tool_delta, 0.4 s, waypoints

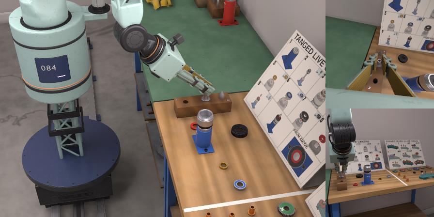R 145 842 1141, 70 69 18, 25 0 -97, 16. Camera 940, 0 63 77, 100 0 0

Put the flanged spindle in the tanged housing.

R510503484499500501492
